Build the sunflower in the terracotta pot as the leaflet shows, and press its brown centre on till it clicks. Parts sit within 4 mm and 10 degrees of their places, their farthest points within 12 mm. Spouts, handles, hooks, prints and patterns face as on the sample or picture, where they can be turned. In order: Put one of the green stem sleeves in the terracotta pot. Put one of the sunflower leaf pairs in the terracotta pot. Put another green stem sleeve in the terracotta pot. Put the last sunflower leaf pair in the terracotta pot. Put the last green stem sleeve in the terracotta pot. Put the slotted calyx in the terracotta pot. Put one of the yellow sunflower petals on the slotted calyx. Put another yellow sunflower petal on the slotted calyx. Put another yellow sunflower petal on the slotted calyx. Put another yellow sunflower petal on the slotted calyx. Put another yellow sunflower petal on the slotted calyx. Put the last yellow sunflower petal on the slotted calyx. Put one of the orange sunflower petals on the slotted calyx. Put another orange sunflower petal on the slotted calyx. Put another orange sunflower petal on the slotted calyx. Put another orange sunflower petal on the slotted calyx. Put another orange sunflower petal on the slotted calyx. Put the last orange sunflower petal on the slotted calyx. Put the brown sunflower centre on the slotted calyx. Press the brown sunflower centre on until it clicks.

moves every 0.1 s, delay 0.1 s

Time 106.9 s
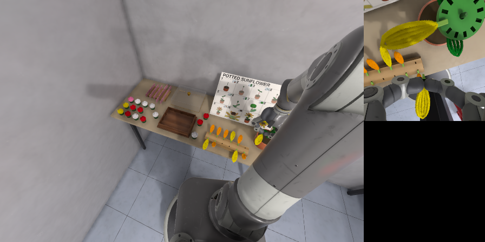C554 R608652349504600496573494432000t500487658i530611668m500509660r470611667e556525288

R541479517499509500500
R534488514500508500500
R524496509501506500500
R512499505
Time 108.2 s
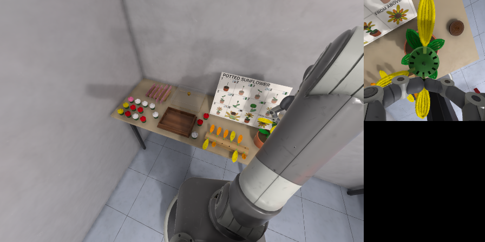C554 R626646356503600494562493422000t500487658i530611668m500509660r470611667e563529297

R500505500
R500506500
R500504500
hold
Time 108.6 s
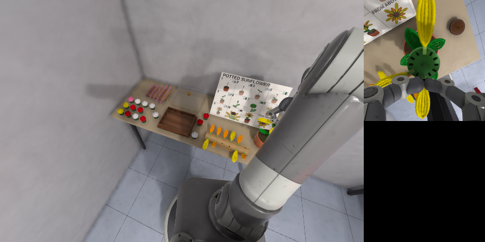C554 R626648356503600494562493422000t500487658i530611668m500509660r470611667e564530299

hold
R500502500
R500504500
R500505500
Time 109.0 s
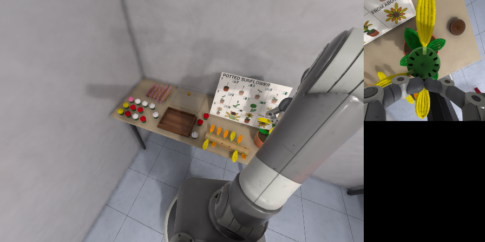C554 R626648356503600494562493422000t500487658i530611668m500509660r470611667e564530299

R500504500
hold
R500501500
hold
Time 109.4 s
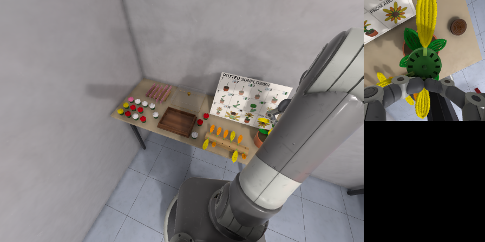C554 R626650356503600494562493422000t500487658i530611668m500509660r470611667e565530300

hold
Rt500502499m500497499
Rt500501500m500499500
Rt500499500m500501500
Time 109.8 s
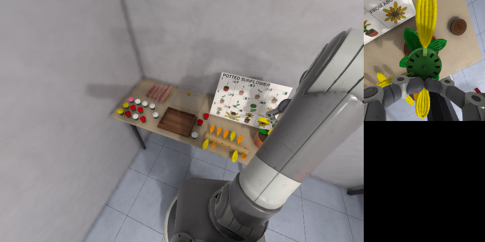C554 R626651356503600494562493422000t500487658i530611668m500509661r470611667e565530300

Rt500497500m500502500
Rt500495500i500504497m500506500r500504497
Rt500496500i500509494r500509494
Ri500510492r500510492
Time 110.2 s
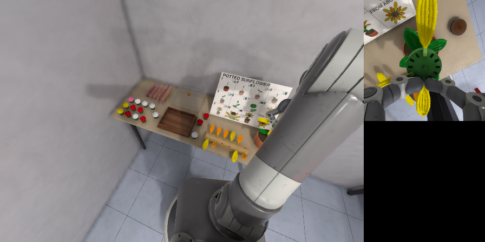C554 R626650356503600494562493422003t500485658i530612667m500512661r470612667e565530300

Ri500508493r500508493
R500498500i500505495m500500499r500504496
R499489500i500504497r500505496
R495480499
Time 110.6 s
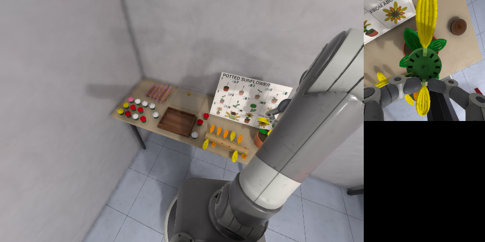C554 R626650356503600494562493422009t500483658i530622659m500515661r470618662e565530300

R481479494500498500500
R465485489500497500500r500504496
R455496485500495500500
R451507483500494500500
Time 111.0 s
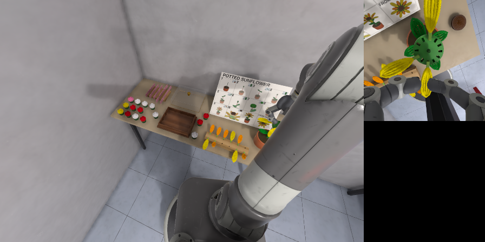C554 R620643354503600494563493423009t500483658i530625657m500515660r470622659e559526291

R454517481500493500500r500504496
R457524480500492501500r500503497
R461531480500490501500
R465536481500490501500
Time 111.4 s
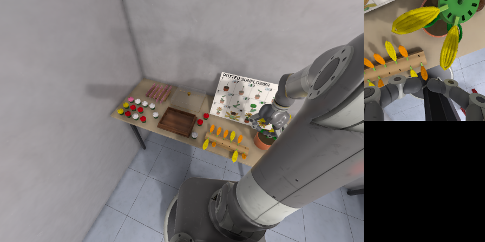C554 R598649345504600495572493430009t500483658i530625657m500515660r470621660e552522281

R469540485501489501500
R475544490501487501500r500503497
R487545502501486501500
R497543513501487501500
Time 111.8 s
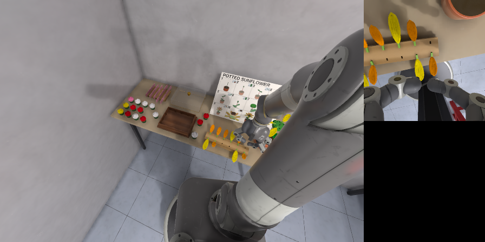C554 R584667339504600497583495444009t500483658i530625657m500515660r470620661e551523284

R502535514501491500500r500503497
R503525508501496500500e514511524
R502512503r500503497
Rr500507494
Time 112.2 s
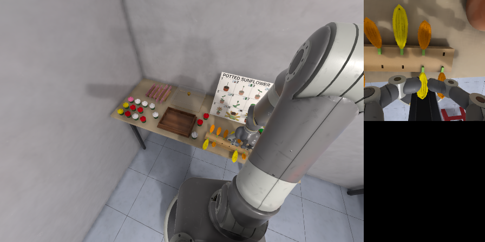C554 R583681343504600498590495456009t500483658i530624657m500515660r470618662e557529299

Rr500507494
Rr500508493
R500501500500499500500r500503497
R500508500
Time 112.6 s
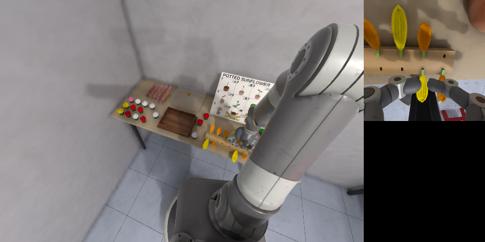C554 R584683343504600498590496456009t500483658i530624657m500515660r470624658e558529300

R499516500500498500500
R499519500
R500517500500499500500
R500513500
